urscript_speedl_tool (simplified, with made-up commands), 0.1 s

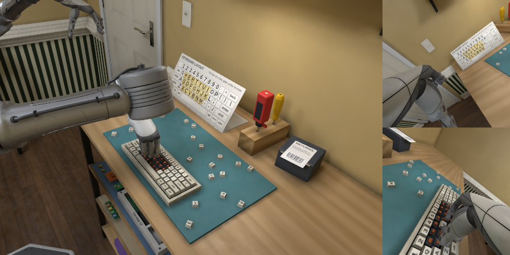R -104 635 733, 3 100 -4, 53 -5 -84, 5, tips 17 35 122, 19 66 124, 7 47 78, -11 44 69. L -398 382 1150, 0 100 0, -80 0 -60, 104, tips 9 10 133, 25 -112 135, 7 -113 135, -11 -113 131. Base. Camera 675, 3 58 81, 100 -5 0

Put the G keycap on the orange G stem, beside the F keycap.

right: speedl(in_tool([0.003, -0.086, -0.029, 0.00, 0.02, -0.42]), a=5)
right: rq_move(230)
right: set_thumb([-0.006, -0.015, 0.000])
right: set_index([-0.005, 0.013, 0.000])
right: set_middle([0.000, 0.000, 0.000])
right: set_ring([0.000, 0.000, 0.000])
left: speedl(in_tool([0.000, 0.000, 0.000, 0.00, 0.00, 0.00]), a=5)
left: rq_move(0)
left: set_thumb([0.000, 0.000, 0.000])
left: set_index([0.000, 0.000, 0.000])
left: set_middle([0.000, 0.000, 0.000])
left: set_ring([0.000, 0.000, 0.000])
set_base([0.000, 0.000, 0.00])
